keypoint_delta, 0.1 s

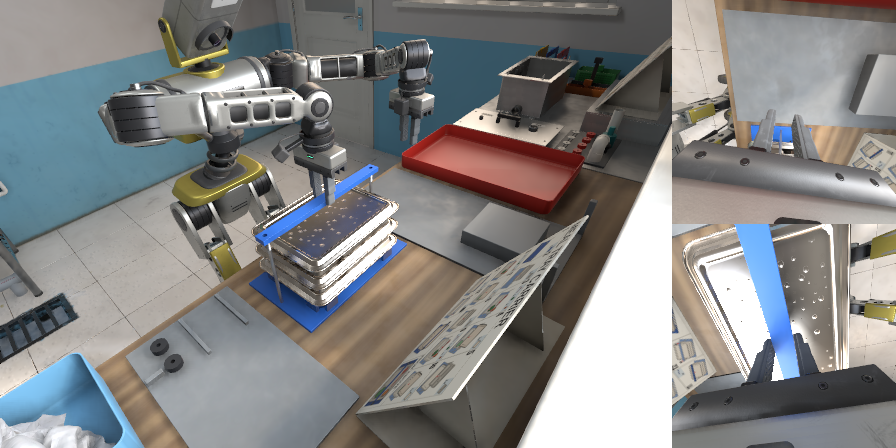R -57 437 672, 0 100 0, -74 0 68, 27. L 167 424 915, 0 100 0, 62 0 -79, 24. Base. Camera 1448, -4 61 79, 100 7 0

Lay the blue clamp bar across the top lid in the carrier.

R500509501480500518520500482 L500500500 B500500500
